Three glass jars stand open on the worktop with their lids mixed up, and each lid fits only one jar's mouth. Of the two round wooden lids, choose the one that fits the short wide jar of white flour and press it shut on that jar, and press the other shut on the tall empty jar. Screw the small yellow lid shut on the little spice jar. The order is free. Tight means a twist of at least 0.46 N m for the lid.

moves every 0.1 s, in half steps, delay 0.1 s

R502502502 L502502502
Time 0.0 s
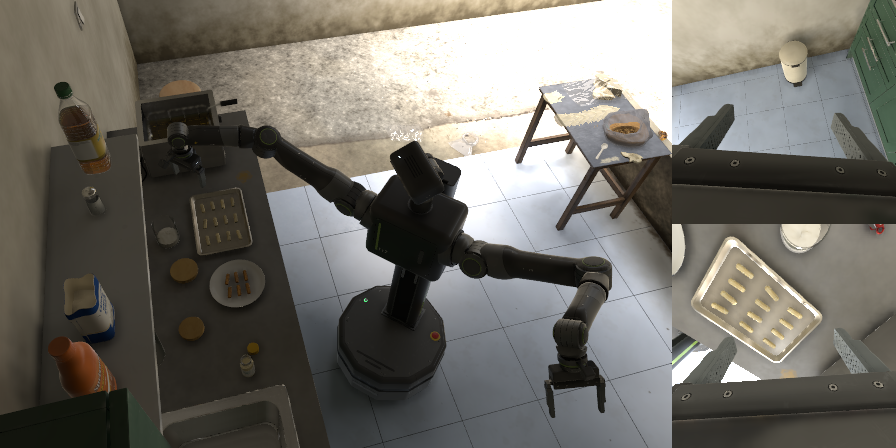C553 R380876587500600500413500549110e451837597 L665846373518573434402520495110e695829466

R502496500 L502496502e500492502
R502480500e500480500 L502482502e500480500
R503464503e500466502 L503466503e500464500
R503456503e501454496 L503456503e497448505
R502452502e502446490 L502452502e492438509
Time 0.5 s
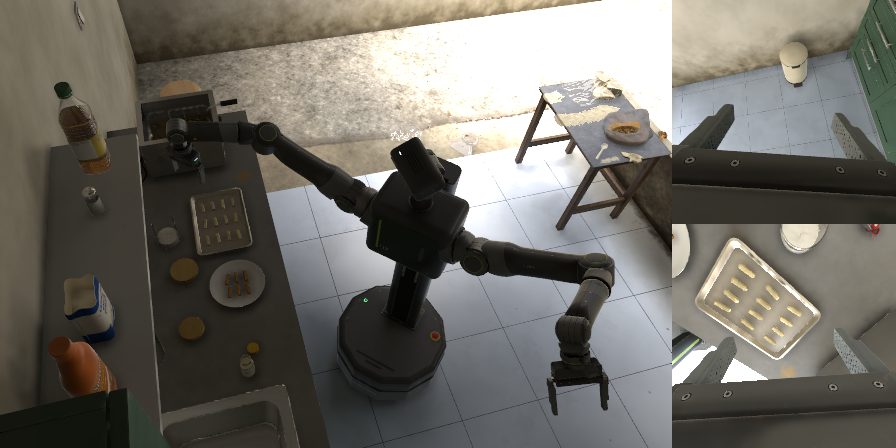C553 R380869587500600500413500549110e451830597 L666839373518573434402520495110e694822466

R502456502e501450494 L502456502e495446505
R502466500e499466504 L502466500e503466497
R502482500e498482510 L502482500e508490491
Re499496504 Le505500495
L502504502
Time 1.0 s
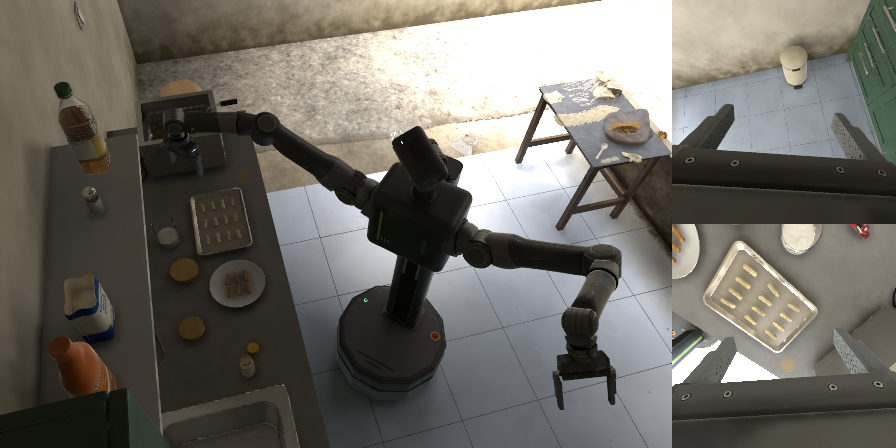C553 R380861587500600500413500549110e451822597 L665831373518573434402520495110e695814465

hold
hold
hold
R502502500
R499506494498496502500
R493510484493492505500
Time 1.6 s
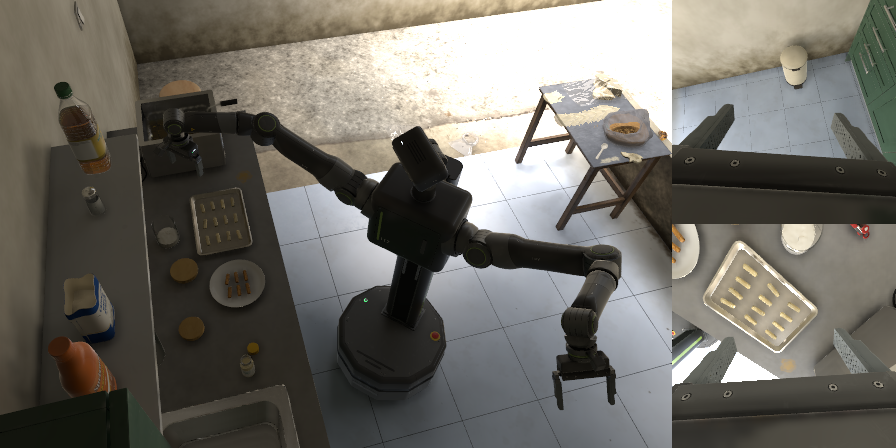C553 R380861587500600500413500549110e451822597 L665831373518573434402520495110e695814466

R486518470488490508500
R481524457485486511500
R479530444481480512500e498510502
R476532429474478515500e499514504
R477532417470478518500e497516505
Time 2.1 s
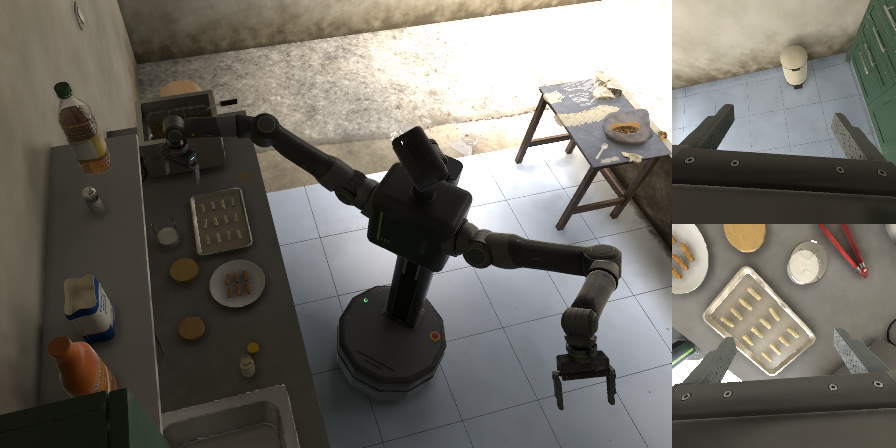C553 R375868575492599486407498536110e450825598 L665831373518573434402520495110e695814466

R477532407465478519500e497518505
R481530398461478520500e496522507
R484524390459482522500e498526510
R487520389454486523500e496524507
R491512390452490523500e496526509
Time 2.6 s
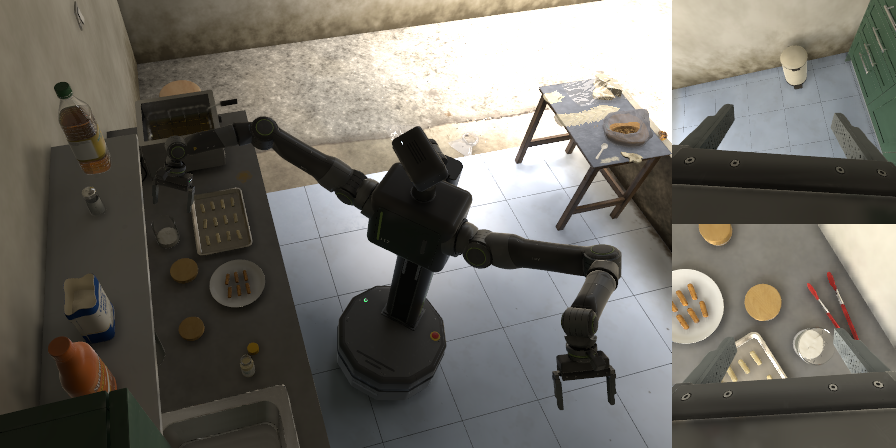C553 R370875547481585450403489520110e449831600 L665831373518573434402520495110e695814466

R495506397450496522500e498530510
R496500405451504520500
R497500420454512517500
R496500434454518513500
R496506452460524508500
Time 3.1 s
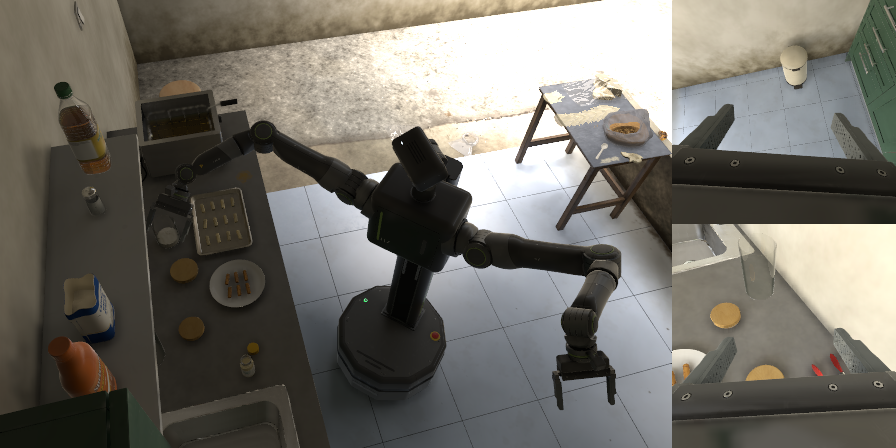C553 R369877521466551421406482529110e448839603 L665831373518573434402520495110e695814466

R494514470466530505500
R495526487473534500500
R498538500479538493500
R501548513486538489500
R508558522495538487500
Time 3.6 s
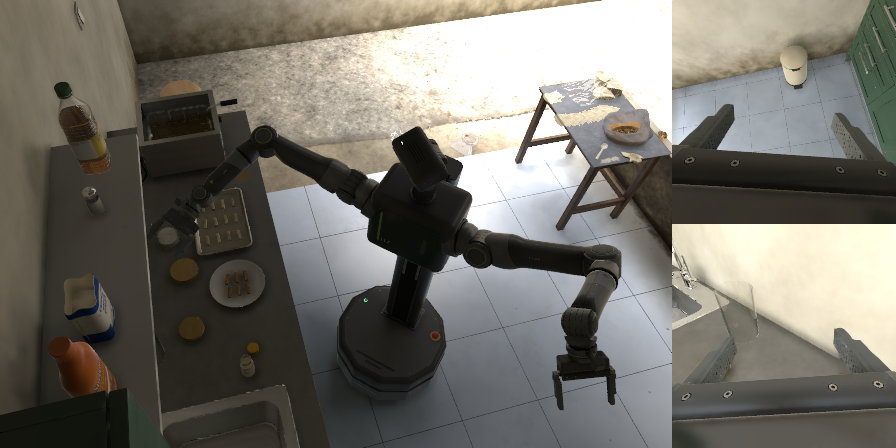C553 R367883515441530425421493561110e449847606 L665831373518573434402520495110e695814466

R515566528499536484500
R524572532506532481500
R529572535508530479500
R535570536510526480500
R538564533512522480500
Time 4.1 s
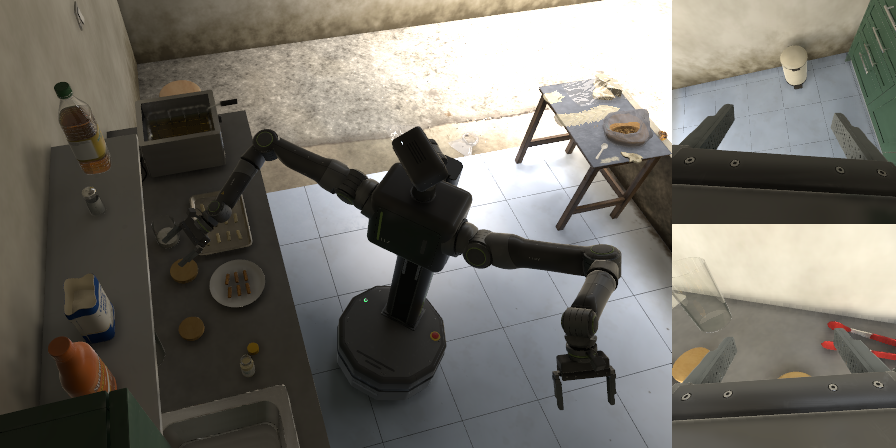C553 R373902523426543448444503583110e451854609 L665831373518573434402520495110e695814466

R538556531514518481500
R535548526514514483500
R532540523511510486500
R525530518506506489500
R516518512506504493500
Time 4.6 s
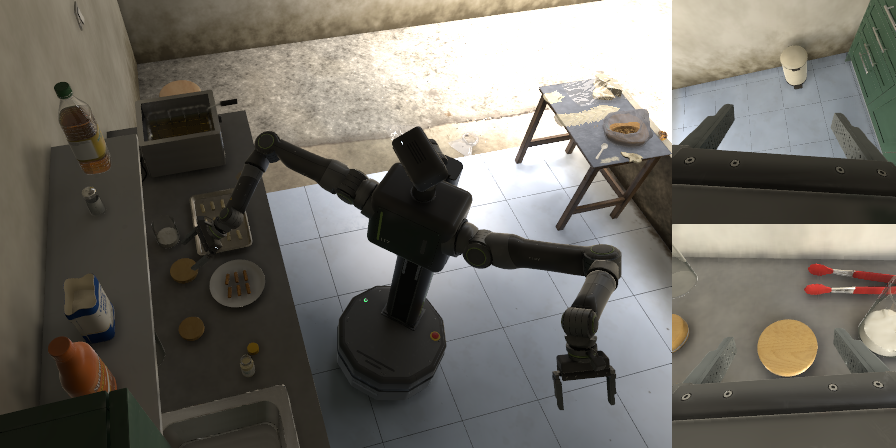C553 R382916530428560465456500590110e452857611 L665831373518573434402520495110e695814466

R509508504503502497500
hold
hold
R490514498
R477530491
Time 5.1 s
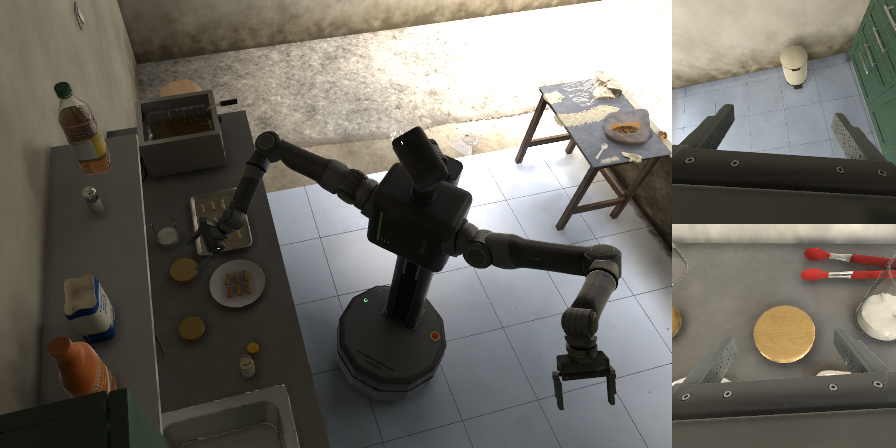C553 R383917531429562467457500590110e452861611 L666831373518573434402520495110e695814466

R468544485
R465550482
R472546486
R482536490500500500500
R487528495
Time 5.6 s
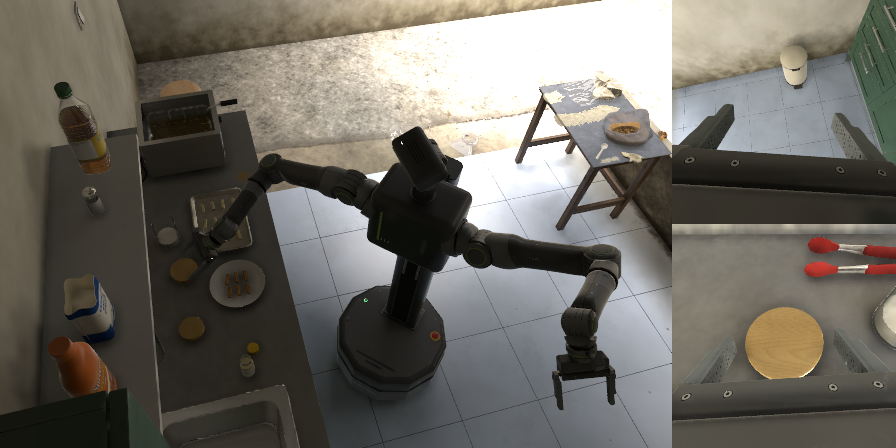C553 R375929527429562467457500590110e454885605 L665831373518573434402520495110e695814466

R491522496
R496514499
hold
hold
R502500502500500500460
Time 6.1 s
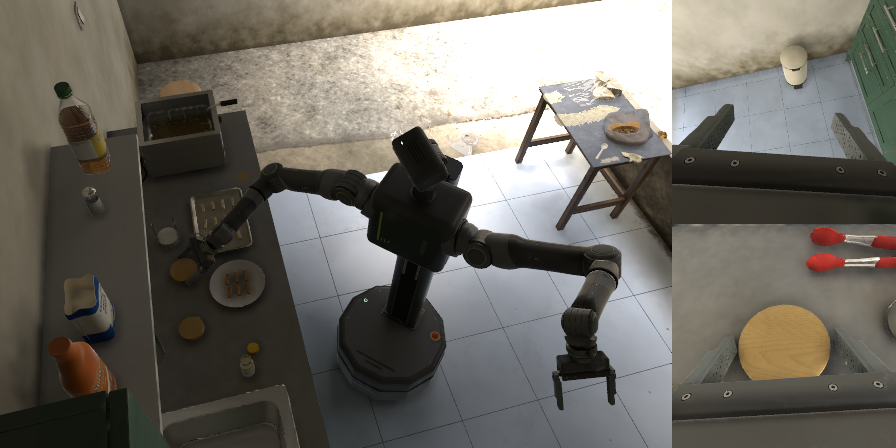C553 R373933526429563467457500590110e455889603 L666831373518573434402520495110e695814466

R502500500500500500460
R502500500500500500460
hold
R500500502500500500460
R500502502500500500490
R502502502500500500490
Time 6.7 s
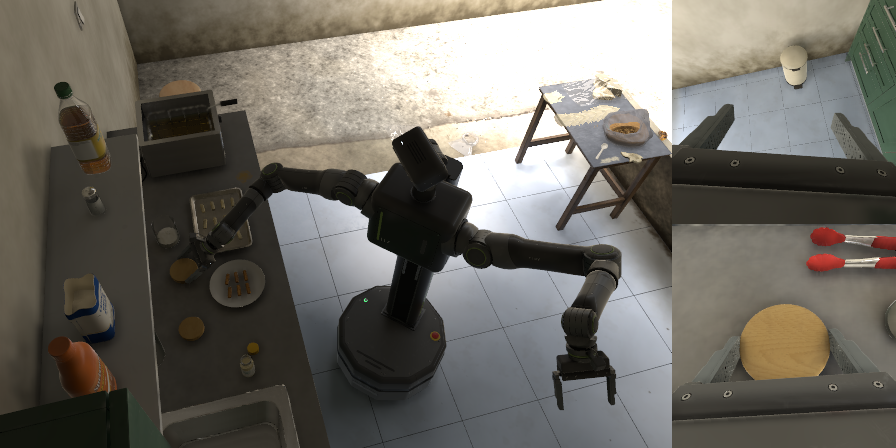C553 R373933526429563467457500590097e455889602 L665831373518573434402520495110e695814466

R502502502500500500490
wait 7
R502502502
hold
R502504502
hold
hold
R502482502
R500460498
R496434479498498502500
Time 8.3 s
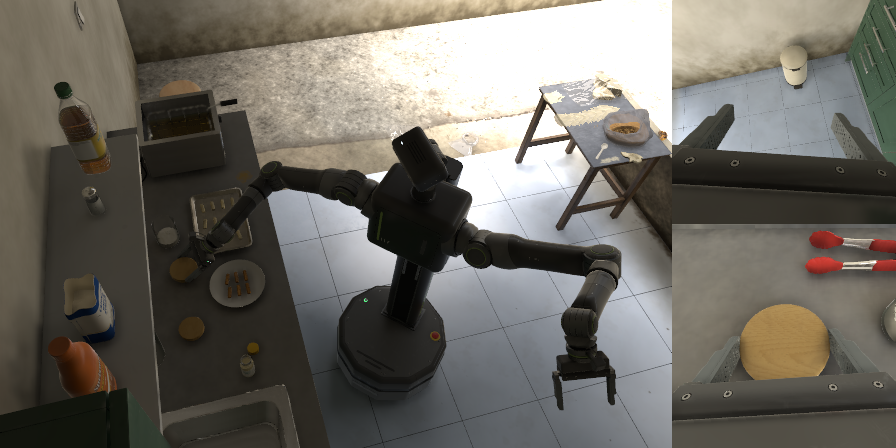C553 R373929526430563467457500590097e454885603 L665831373518573434402520495110e695814466

R493418458
R490414441500496502500
R487416434500494502500
R487420428498494502500
R486424423497494503500
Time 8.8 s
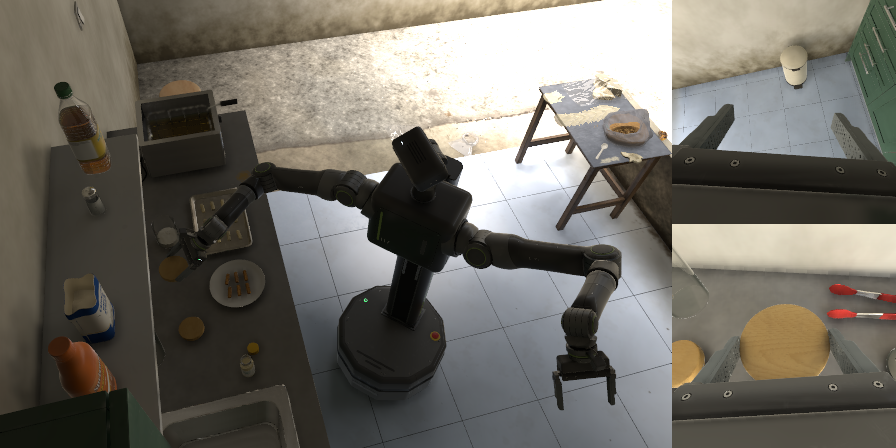C553 R370906509430562463454501589097e446881591 L665831373518573434402520495110e695814466

R485430417499494506500
R484438411499494504500
R483446406497492503500
R482452404497492503500
R482462402497494503500
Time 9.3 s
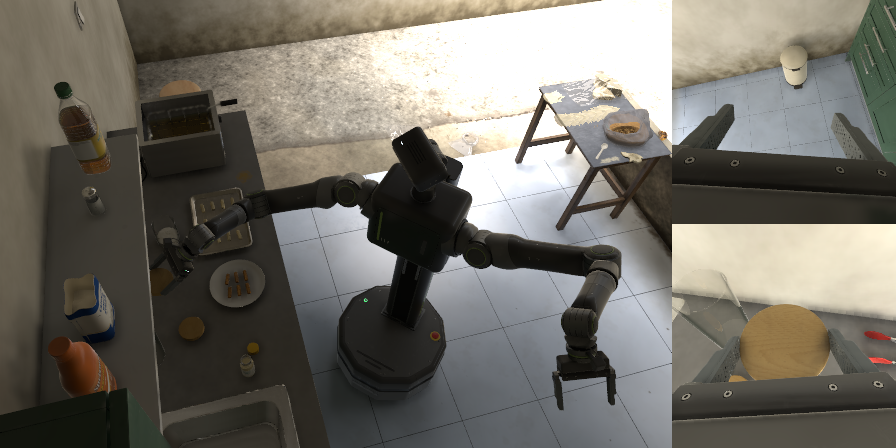C553 R365889484431559457448500585097e442886562 L665831372519573434402520495110e695814466

R483470398497494503500
R481482396499494506500
R479492395499496506500
R480504400497496503500
R484512411
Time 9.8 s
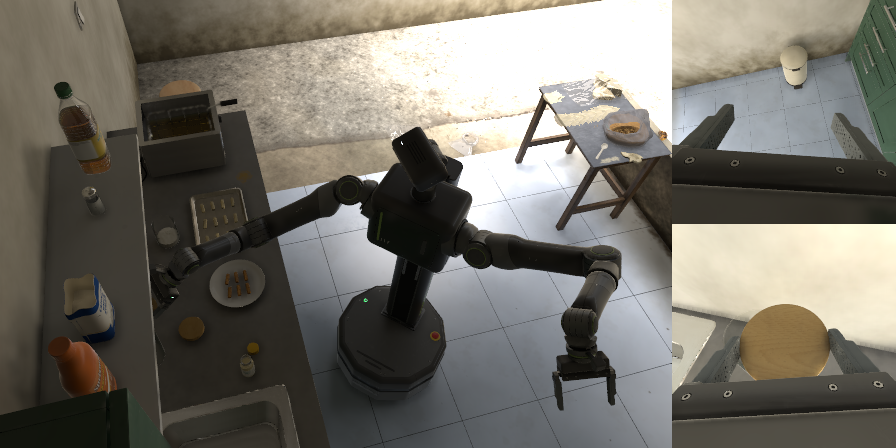C553 R360885454432556453443500582097e446879528 L665831372519573434402520495110e695814466

R489516436500498502500
R494516462
R497510485
hold
R499504506
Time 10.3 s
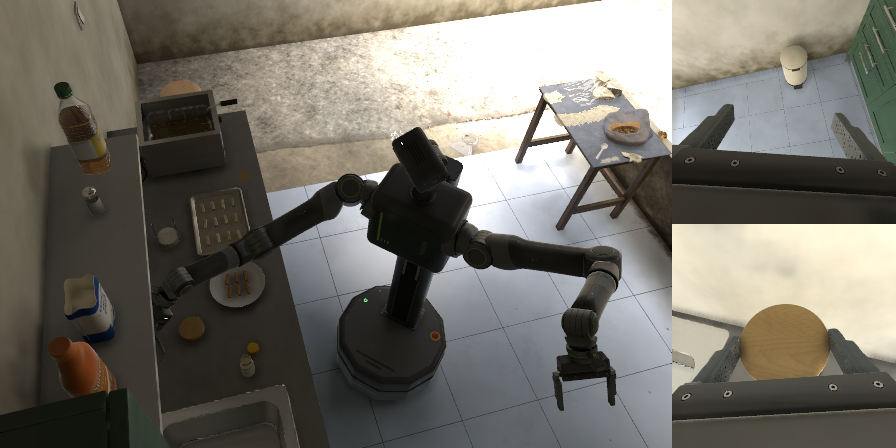C553 R358887443432556452442499581097e449872517 L665831372518573434402520495110e695815466

hold
hold
R501510504498500500500
R503520505
R503522505
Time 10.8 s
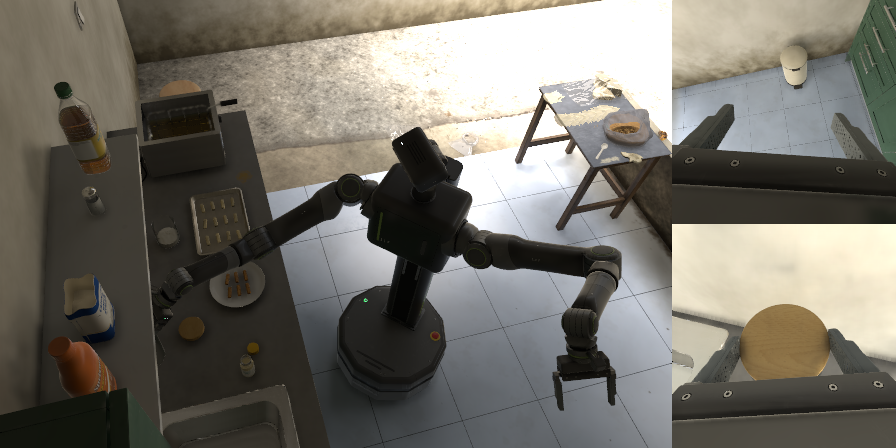C553 R358890444432556452442500582097e449874518 L665831372518573434402520495110e695815466

R503516503
R505512505
R507508506
R503506505503500497500
R502504502506500491500
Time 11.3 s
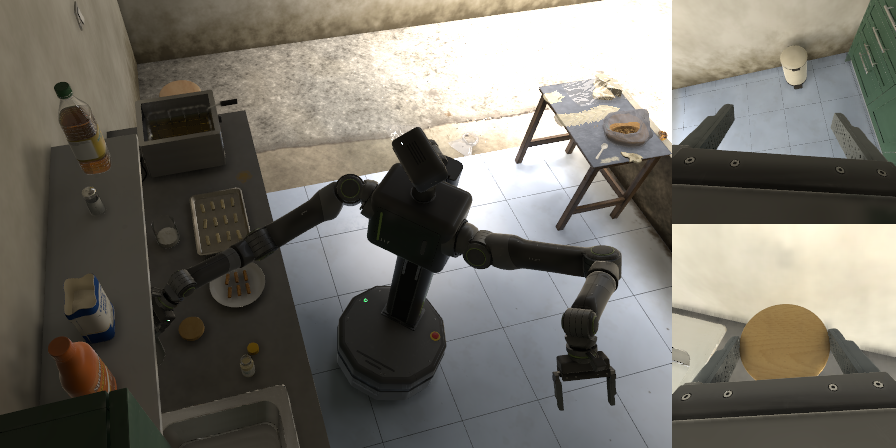C553 R359893444433557452442500581097e449876519 L665831372518573434402520495110e695814466

R500504500506500489500
R500508500506500493500
R502510502503500497500
R501512504
R501518504
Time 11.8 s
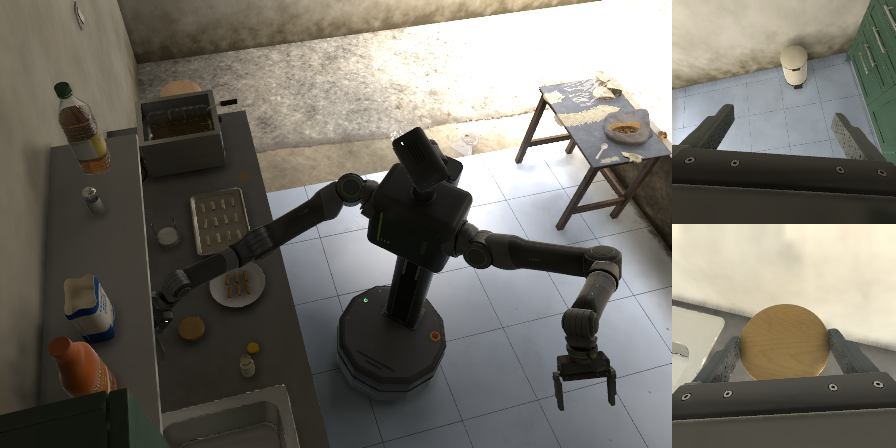C553 R358894444436562454442500581097e449870515 L666831372518573434402520495110e695814466

R499522504
R499522504
R499522504
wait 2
R499514504
R499508504
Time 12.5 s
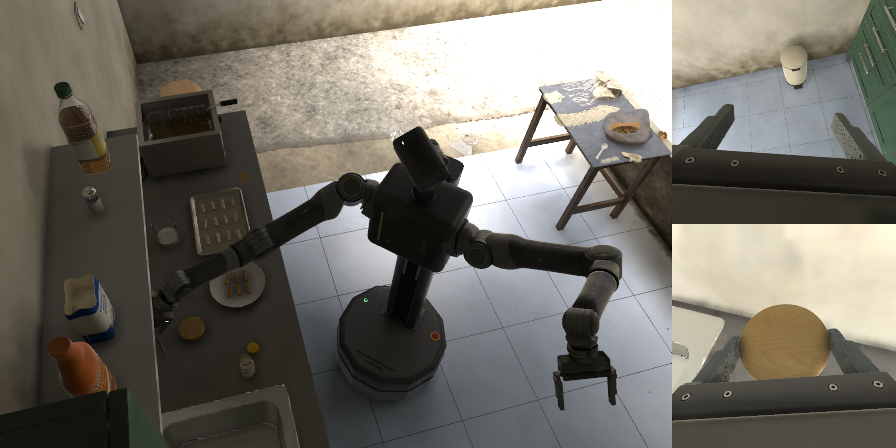C553 R358894444436561454442500581097e449870515 L666831373518573434402520495110e695814466

R499504504
R499502504
R501500504
R501498504
hold
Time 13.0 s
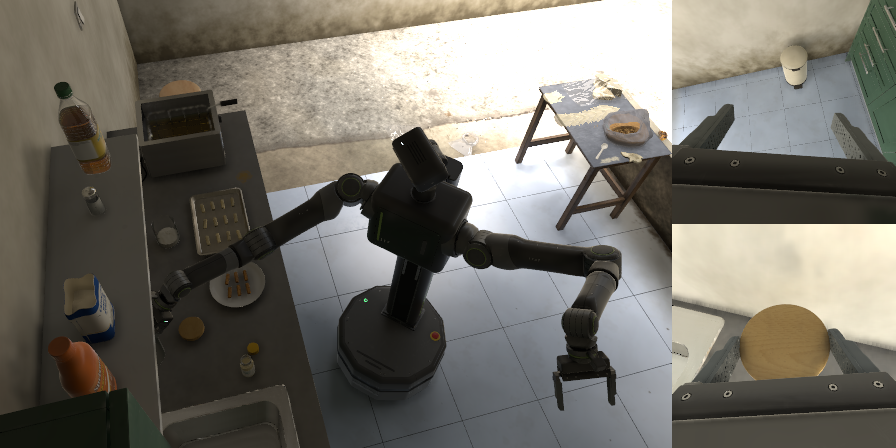C553 R358894444436562455442500581097e449870515 L665831372518573434402520495110e695814466

hold
hold
hold
R502502502
R502504502500500500513
hold
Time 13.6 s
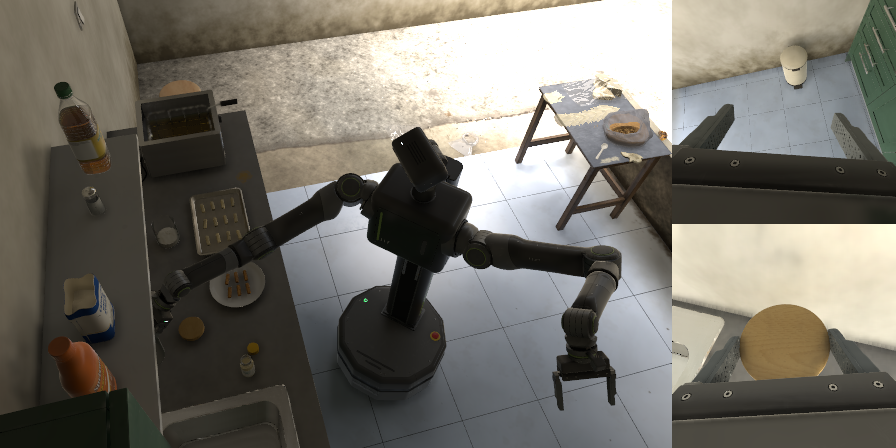C553 R358894444436562455442500581097e449870515 L666831372518573434402520495110e695815466

hold
R501504504
hold
hold
hold
hold
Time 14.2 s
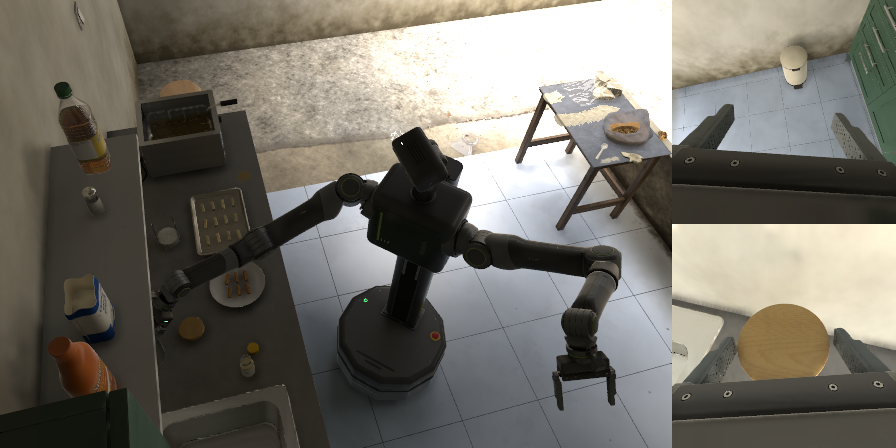C553 R358894444436562455442500581110e449870515 L665831372518573434402520495110e695814466

R502502502
hold
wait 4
R503498503
hold
hold
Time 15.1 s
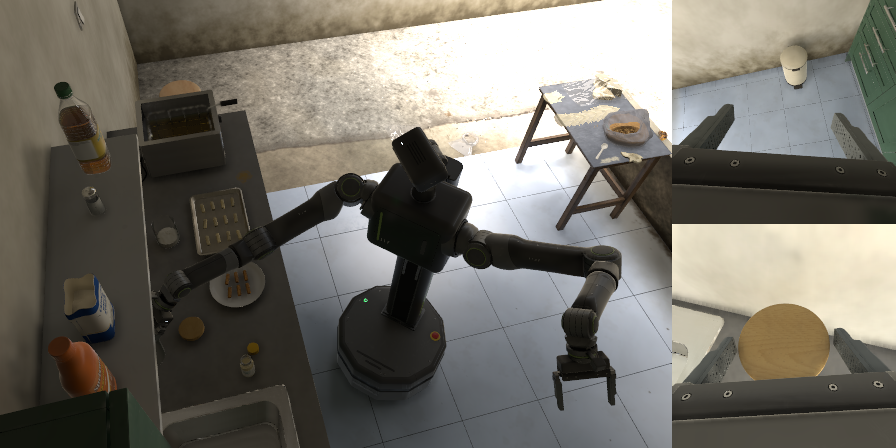C553 R359894444436562454442500581110e449871515 L665831372518573434402520495110e695815466

hold
R510488510
R524472521
R538462533500500498500
R552464542503500495500
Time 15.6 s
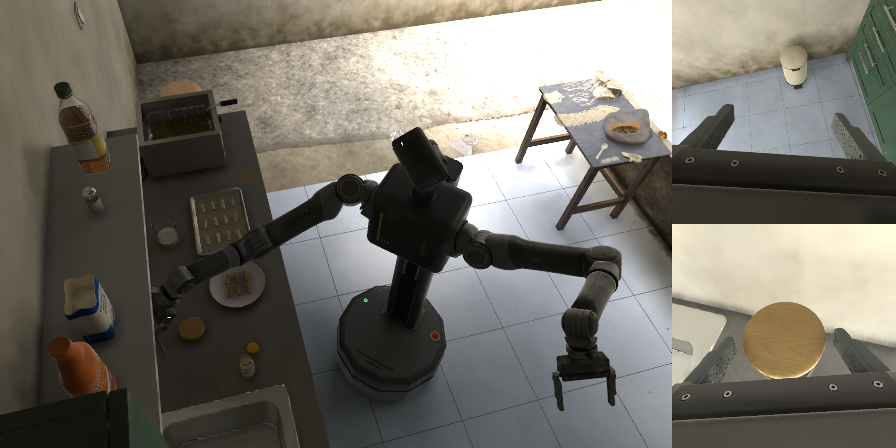C553 R363889448437563455442500581110e448877522 L665831372518573434402520495110e695815466

R569492551506500491500
R580526558509500488500
R577554559512500482500
R572568556512500480500
R568578553512500480500
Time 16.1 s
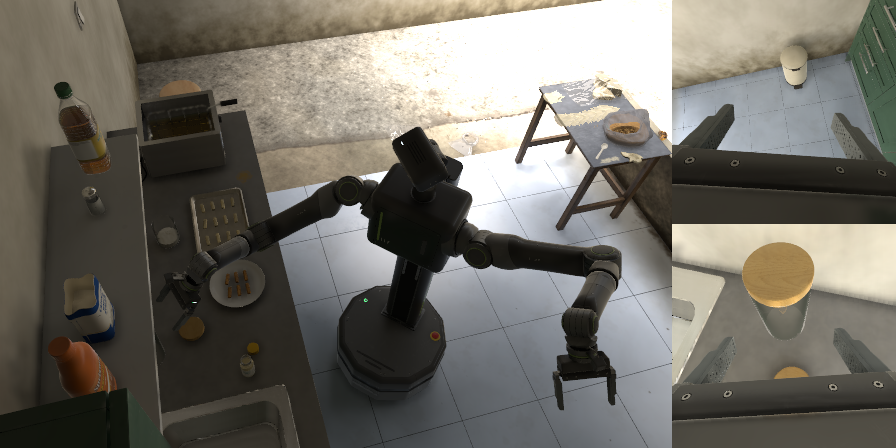C553 R383896463445574461442500582110e447891538 L666831372518573434402520495110e695814466

R565582551512500480500
R558580545512500484500
R551574539509500488500
R537558528506500491500
R523540519503500495500
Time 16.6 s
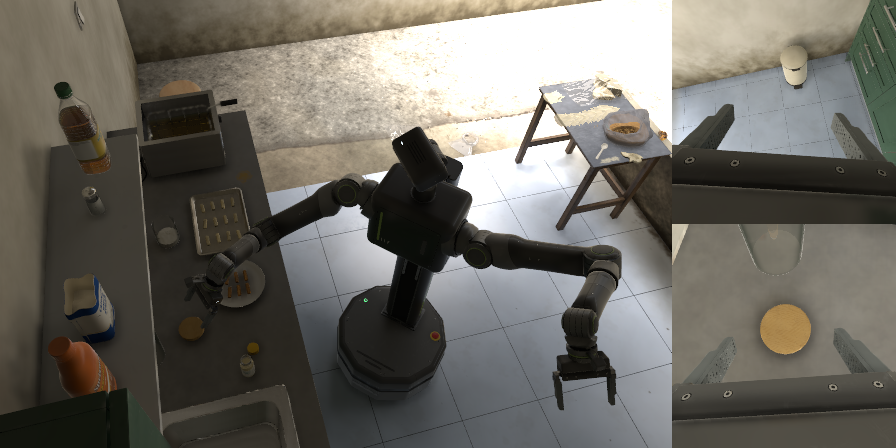C553 R398916474455583468443500582110e452902550 L666831372518573434402520495110e695814466

R512522511
R503508505500500498500
hold
hold
R502500502
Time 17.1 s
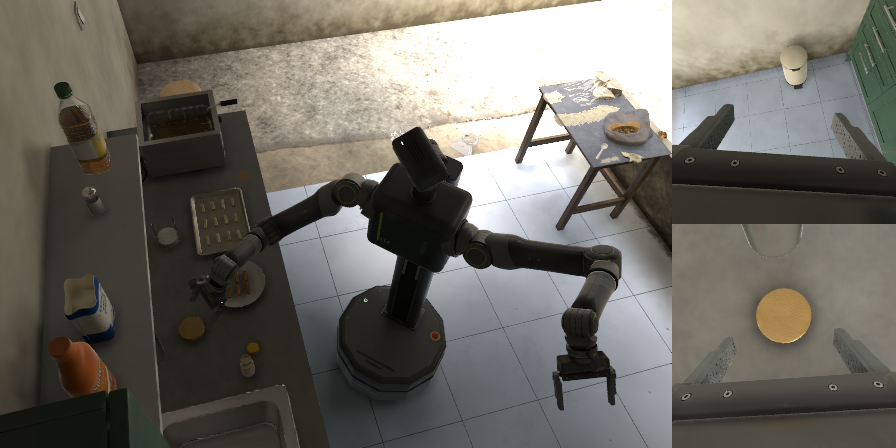C553 R399918475456584469443500582110e452904551 L665831372518573434402520495110e695814466

hold
R494508499
R486520491
R477534485
R470546479
R470546479
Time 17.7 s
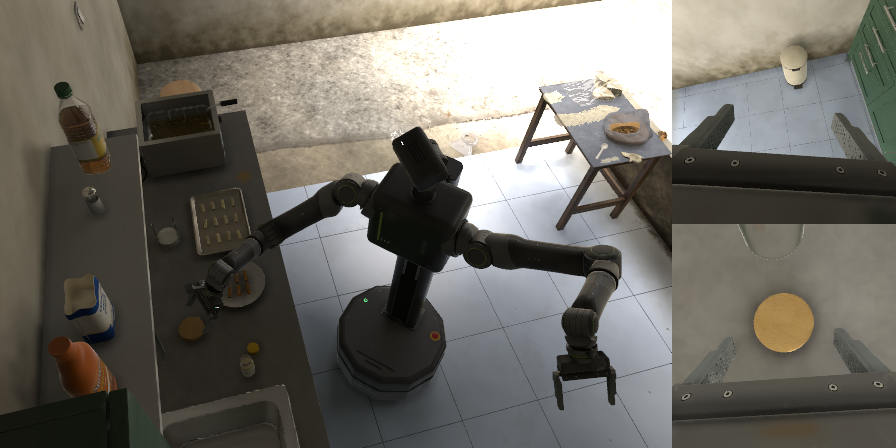C553 R394925471456584469443500582110e454905547 L665831372518573434402520495110e695814466

R477538485
R486530491
R491524494
R495518497
hold
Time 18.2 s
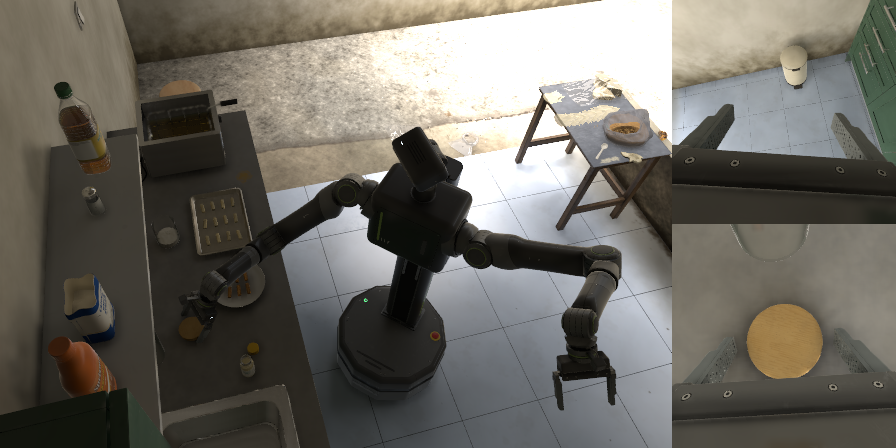C553 R390933468456584469442500582110e455905543 L666831372518573434402520495110e695814466

hold
R500500502502500500460
R500500502502500500460
R500500502500500500460
hold
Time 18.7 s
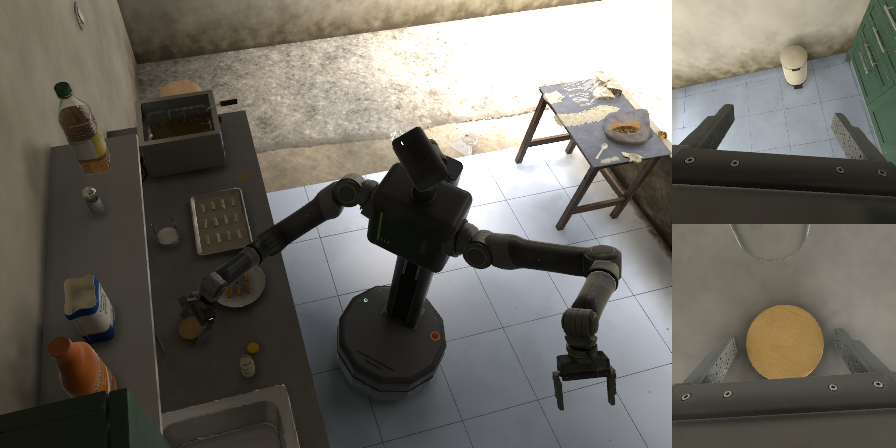C553 R390933468456585469442500582110e455905542 L666831372518573434402520495110e695814466

hold
R502502502500500500460
R502502502500500500460
R502502502500500500490
R502502502500500500490
R500502502500500500490
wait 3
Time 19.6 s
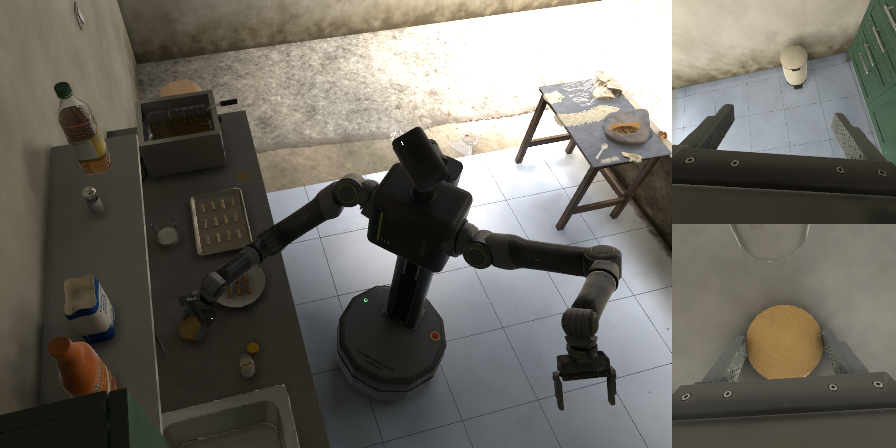C553 R390933468456585469442500582083e455905542 L666831372518573434402520495110e695814466

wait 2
R500498502 L501498504
R500490502e500488500 L501488504e500486500
R500476502e500472500 L501476504e500476498
R502464502e500462500 L501466504e500460500
R502454502e498456500 L503456505e494444507
R502448502e496454499 L503448505e489432512
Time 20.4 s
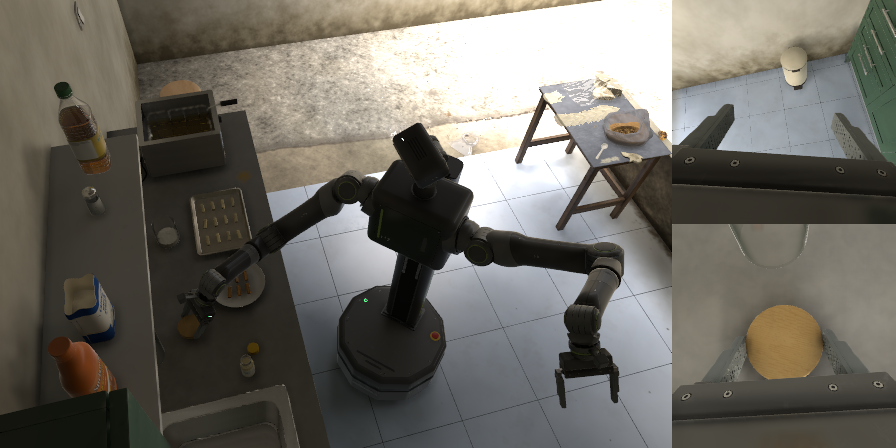C553 R390927468456585469442500582083e455898542 L666824372518573434402520495110e694806466

R500454502e498456500 L501454504e492442507
R500460502e500458498 L501462504e498454502
R502462500e500460498 L502464502e498458500
R502462500e500460498 L502462502e498456502
R502462502e500460500 L501462504e498456502
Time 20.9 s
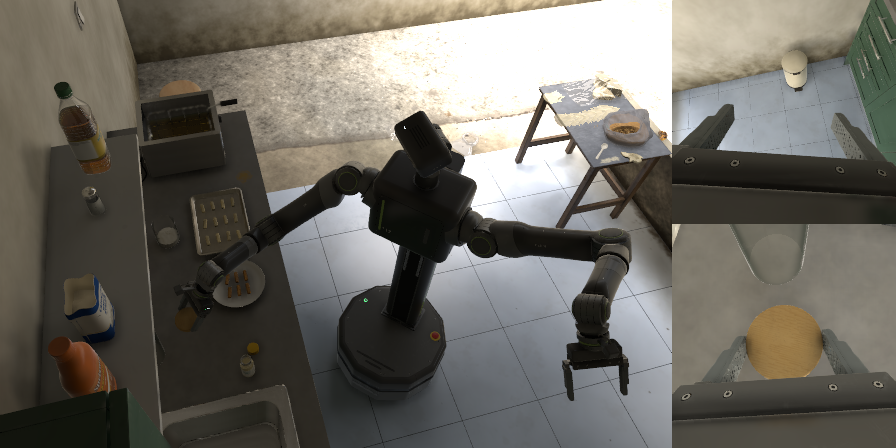C553 R390914468456585469442500582083e455886542 L666812372518573434402520495110e694793467

R500462502e500460500 L501462504e498456502
R500460502e498458500 L501460504e498454502
R502460502e500458500 L501460504e498454502
R502460502e500458500 L501462504e500456500
R502460502e500458500 L501462504e500456500
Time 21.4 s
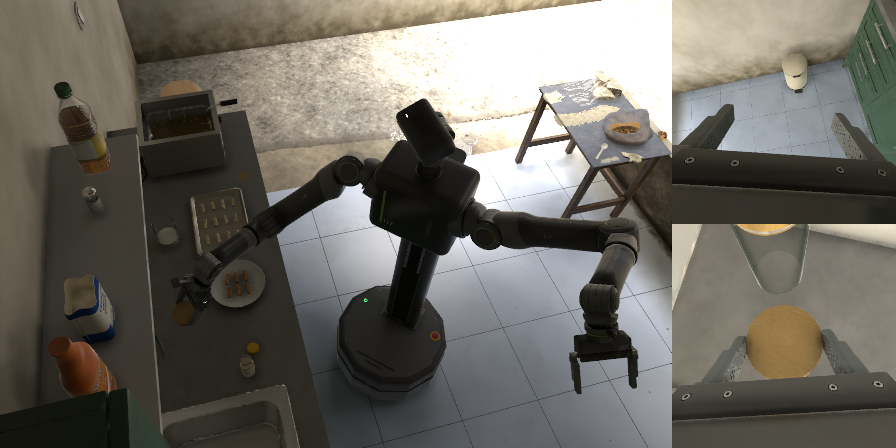C553 R390903468456584469442500582083e455875542 L665800372518573434402520495110e694781467

R500464502e500460500 L503466505e503464497
R500476502e502466498 L503476505e508482491
R502490502e502480500 L502488502e505492495
L502498502e500494500
R500500502
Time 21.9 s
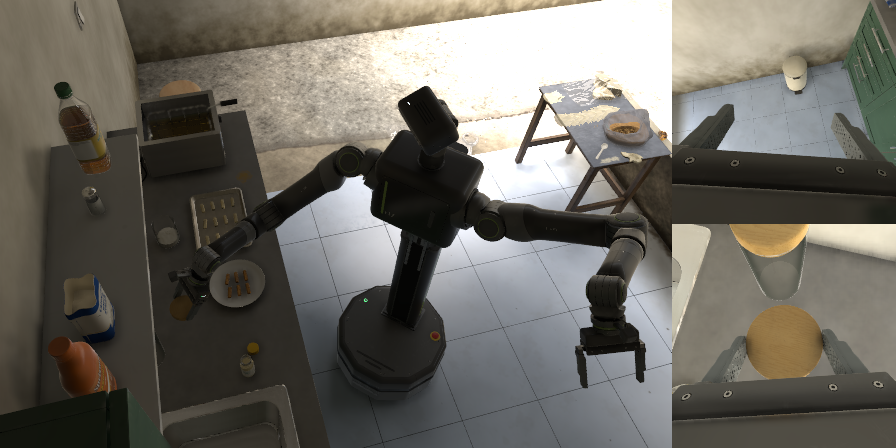C553 R390896468456585470442500582083e455868542 L666793372518573434402520495110e695777465

hold
hold
R493500521
R485500542500504500500
R476498566498508500500
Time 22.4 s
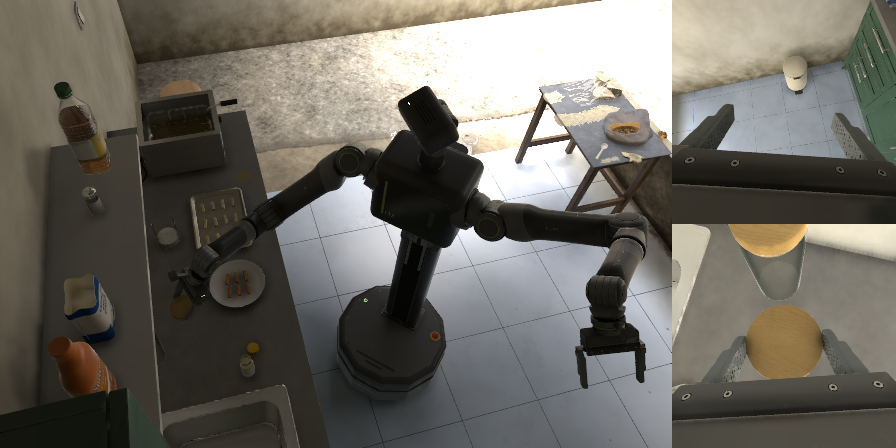C553 R389896471456585470443499582083e454867546 L666794372518573435402520495110e695777466

R468498585500512500500
R461500596500514500500
R460500602500518502500
R460500602500520502500
R460502602502522502500
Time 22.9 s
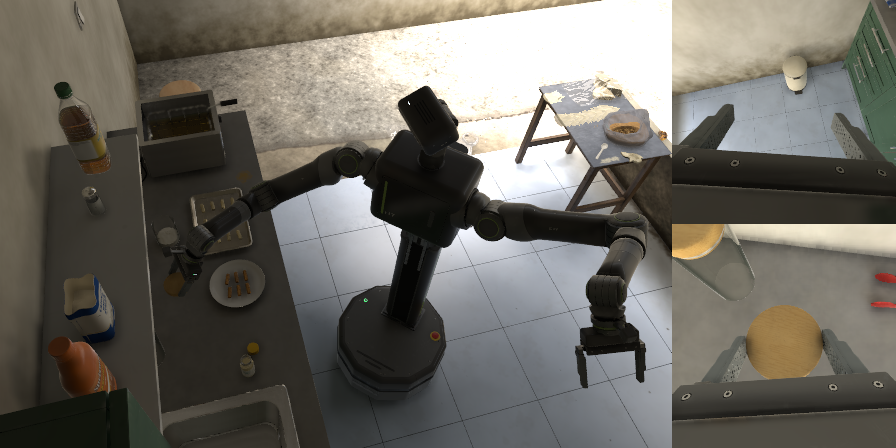C553 R379895495451584476455499589083e450863567 L665793372518573434402520495110e695777466

R460502604502524502500
R460502604500524502500
R460504602499522504500
R460506602499522504500
R460508602499522504500
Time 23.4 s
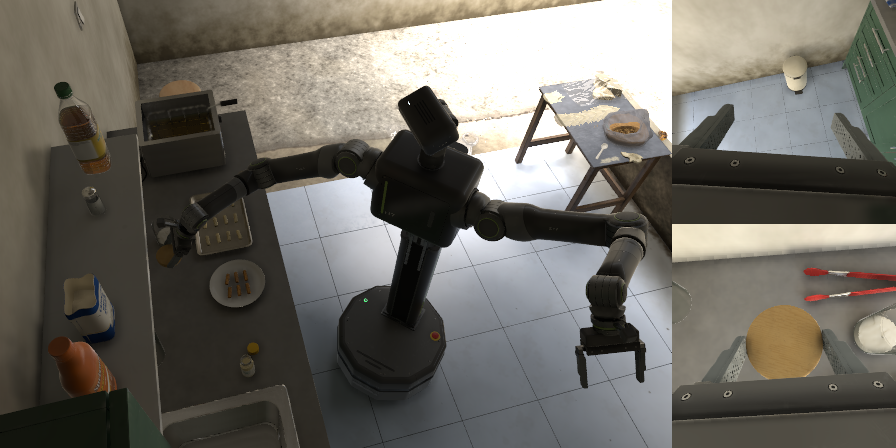C553 R367896523445583487475499597083e448854584 L665793372518573434402520495110e695777466

R462508602499522506500
R462512602499520506500
R462516600499518504500
R464520593499516504500
R468520583499512504500
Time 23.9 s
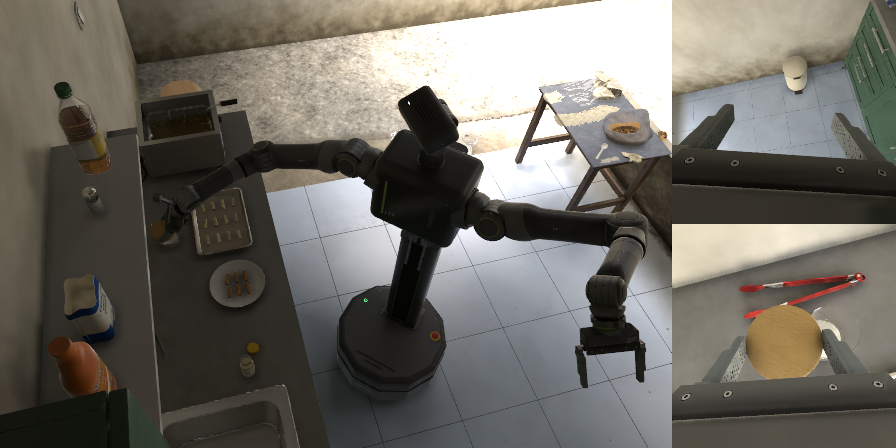C553 R356900551441581497495499600083e449848593 L665793373518573434402520495110e695777466

R478518563500508502500
R487512540500504502500
R494506519
hold
hold
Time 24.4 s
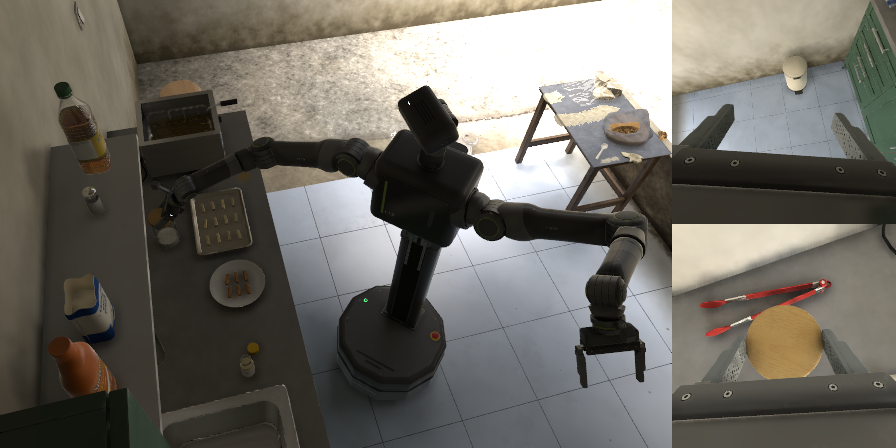C553 R351903563439580500500500600083e449848594 L665793373518573434402520495110e695777466

hold
hold
hold
R502500498
hold
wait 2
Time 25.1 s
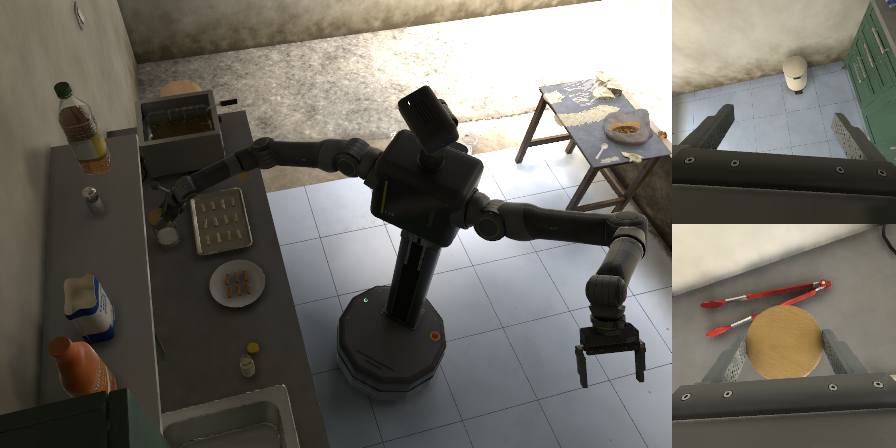C553 R351903563439580500500500600083e449848594 L665793373518573434402520495110e695777466

R502512502
R503524503
R504524501
R502516500
R506510501
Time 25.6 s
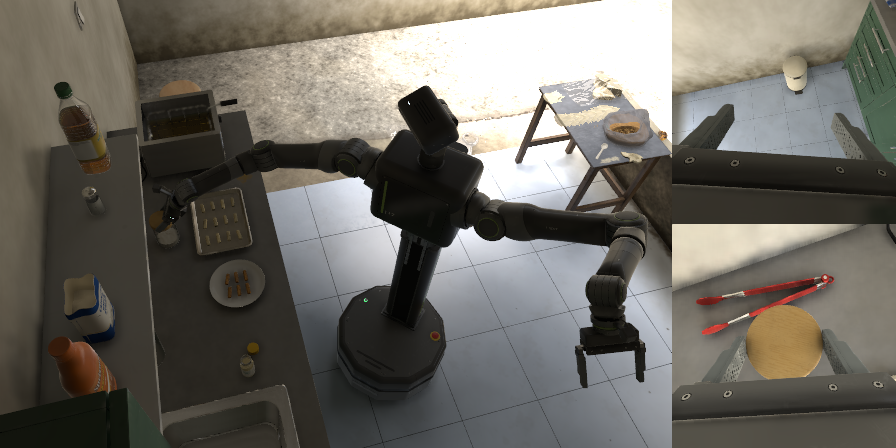C553 R351907563439580500500500600083e450850593 L665793373518573434402520495110e695777466

R508506502500500498500
R505508503502502492500
R500506502501502488500
R500508502501500488500
R500510500500500492500
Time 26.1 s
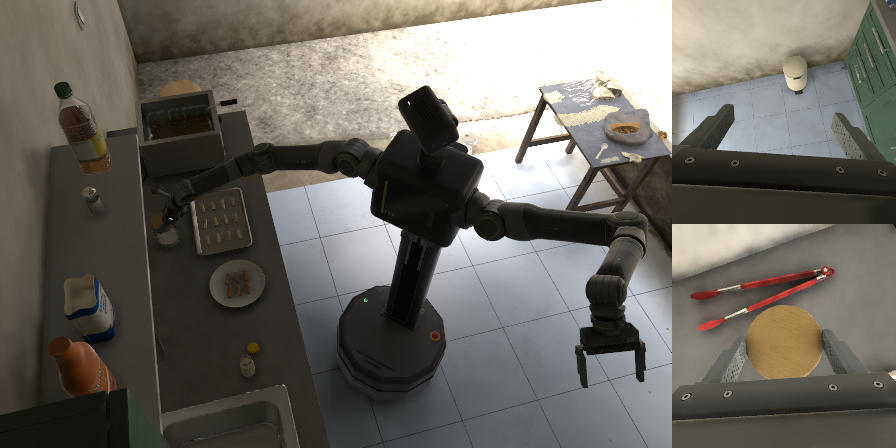C553 R352909563445584501500499600083e448851590 L665793372518573434402520495110e695777466

R500512500
R502518502
R502522502
R500526502
R500528502
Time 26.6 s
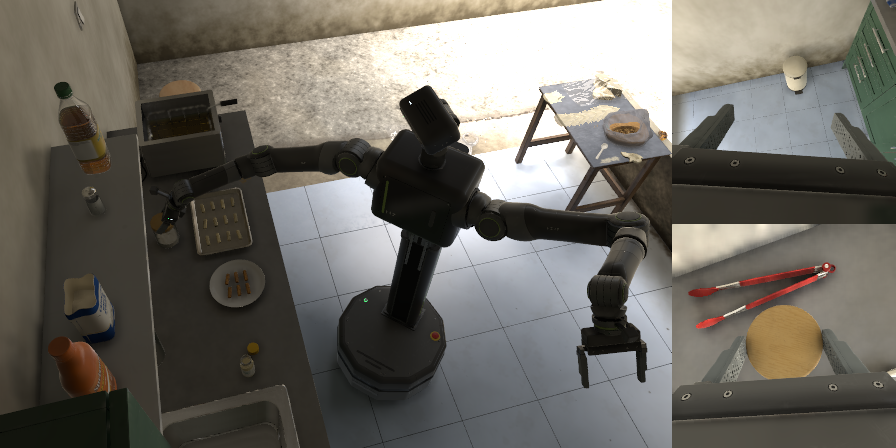C553 R352910563445584501500499600083e448851588 L666794373518573434402520495110e695777466

hold
hold
R500520502
R500514502
R500508502
